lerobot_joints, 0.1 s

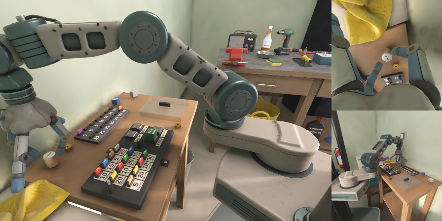R joints -23 -32 47 54 0 79 89, 506 476 59, 0 0 -100, 82 -57 0, 160, tips 0 -126 136, 31 0 157, 0 127 135, -31 0 158. Torso joints 529. Base. Camera 19 482 387, 63 -60 -50, -69 -72 -2
{"j1.pos": -22.9, "j2.pos": -31.6, "j3.pos": 47.2, "j4.pos": 54.3, "j5.pos": -0.1, "j6.pos": 78.5, "j7.pos": 89.3, "grip.pos": 100, "thumb_x.pos": 0.0, "thumb_y.pos": -126.4, "thumb_z.pos": 135.8, "index_x.pos": 30.5, "index_y.pos": 0.0, "index_z.pos": 157.0, "middle_x.pos": 0.0, "middle_y.pos": 127.3, "middle_z.pos": 134.9, "ring_x.pos": -30.7, "ring_y.pos": 0.0, "ring_z.pos": 157.7, "t1.pos": 528.9, "forward.pos": 0.0, "left.pos": 0.0, "turn_left.pos": 0.0}

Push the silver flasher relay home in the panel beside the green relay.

{"j1.pos": -22.4, "j2.pos": -32.1, "j3.pos": 47.6, "j4.pos": 55.4, "j5.pos": -0.1, "j6.pos": 77.0, "j7.pos": 89.5, "grip.pos": 100, "thumb_x.pos": 0.0, "thumb_y.pos": -126.4, "thumb_z.pos": 135.8, "index_x.pos": 30.6, "index_y.pos": 0.0, "index_z.pos": 157.6, "middle_x.pos": 0.0, "middle_y.pos": 127.6, "middle_z.pos": 134.6, "ring_x.pos": -31.0, "ring_y.pos": 0.0, "ring_z.pos": 157.2, "t1.pos": 528.9, "forward.pos": 0.0, "left.pos": 0.0, "turn_left.pos": 0.0}
